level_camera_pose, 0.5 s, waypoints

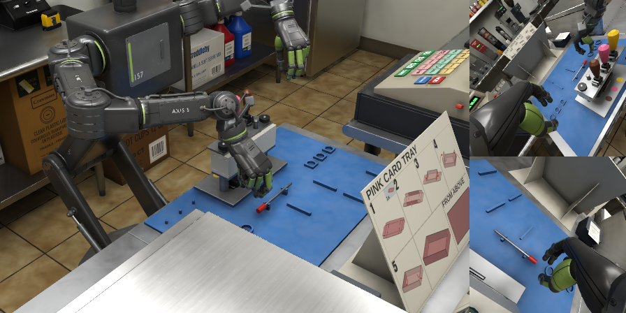R 44 812 1109, -13 99 9, 83 15 -53, 27, tips 15 26 124, 23 68 126, 6 68 125, -10 40 66, -21 39 59. L 146 653 1431, -1 100 -1, -45 1 89, 37, tips 15 -21 124, 24 -73 126, 6 -73 125, -10 -40 66, -22 -39 59. Base. Camera 908, 0 55 84, 100 0 0
R511703527487599509583515447027t500500500i500500500m500500500r500500500l500500500 L537663608499600499455501589037t500500500i500500500m500500500r500500500l500500500 B500500500

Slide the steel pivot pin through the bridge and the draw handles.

R518718529486598510578517439027 L547671618500600500469500595036
